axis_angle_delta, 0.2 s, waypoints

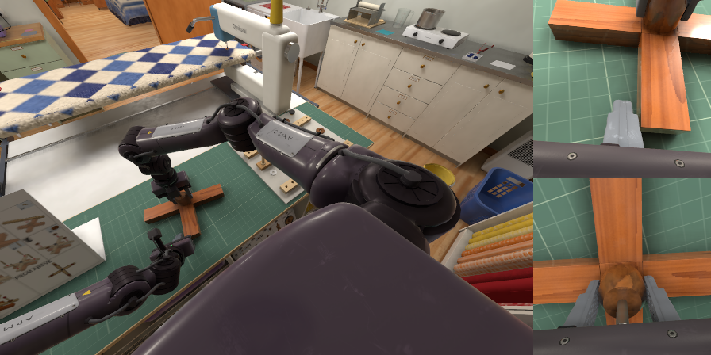R 576 -50 52, 0 -1 -100, -30 -95 0, 48. L 462 37 21, 67 -24 -71, -33 -94 0, 0. Base. Head -44 54. Camera 110 -50 657, 42 -41 -81, -69 -72 0

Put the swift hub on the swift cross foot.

right position: 0.0 0.0 -0.1; rotation: -0.19 0.10 0.98 0.3; gripper: 6.2
left position: 0.0 0.0 0.0
base: 0.0 0.0 0.0
